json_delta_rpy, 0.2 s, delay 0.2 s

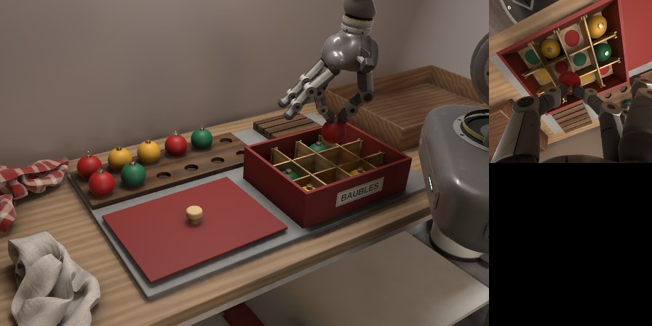R 294 -332 181, 9 2 -100, 95 30 9, 8, tips 0 -17 176, 30 110 168, 0 14 178, -30 112 167. Base. Camera 308 712 628, 15 -86 -49, -98 -19 3

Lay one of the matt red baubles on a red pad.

{"arm": {"position": {"x": -3.5, "y": 0.2, "z": -3.0}, "grip": 0.00}}
